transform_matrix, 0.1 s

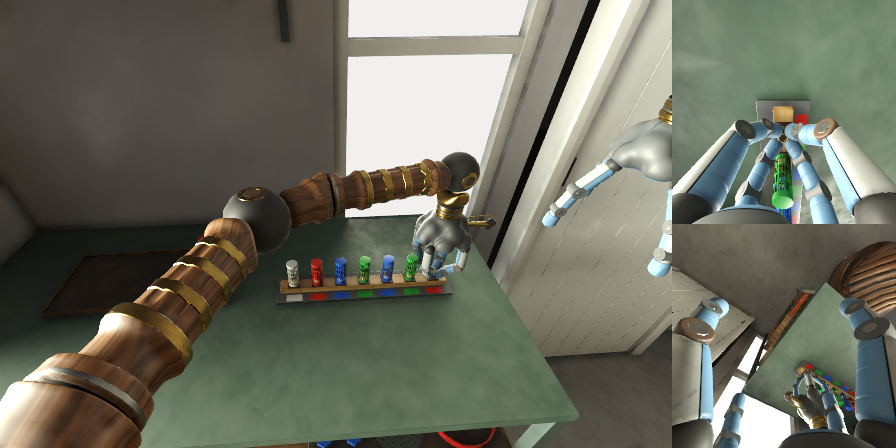R 628 -441 311, 0 0 -100, 0 100 0, 195, tips 0 -110 179, 109 0 179, 0 109 179, -109 0 179. L 739 -184 54, 0 0 -100, -58 -82 0, 12, tips 0 15 177, 16 -1 178, 0 -16 178, -15 0 178. Base. Camera 124 5 657, 79 8 -61, 10 -99 0
right matrix: -1.000 0.000 -0.003 0.628 0.000 1.000 0.001 -0.441 0.003 0.001 -1.000 0.311; gripper: 0.195; thumb: 0.000 -0.110 0.179; index: 0.109 0.000 0.179; middle: 0.000 0.109 0.179; ring: -0.109 0.000 0.179
left matrix: 0.817 -0.576 0.003 0.739 -0.576 -0.817 0.000 -0.184 0.002 -0.001 -1.000 0.054; gripper: 0.012; thumb: 0.000 0.015 0.177; index: 0.016 -0.001 0.178; middle: 0.000 -0.016 0.178; ring: -0.015 0.000 0.178
base: 0.000 0.000 0.000

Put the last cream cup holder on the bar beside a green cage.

right matrix: -1.000 0.000 -0.003 0.627 0.000 1.000 0.001 -0.441 0.003 0.001 -1.000 0.311
left matrix: 0.817 -0.576 0.000 0.738 -0.576 -0.817 0.002 -0.186 -0.001 -0.001 -1.000 0.053; gripper: 0.000; thumb: 0.000 0.007 0.173; index: 0.002 0.000 0.170; middle: 0.000 -0.004 0.170; ring: 0.000 -0.001 0.170
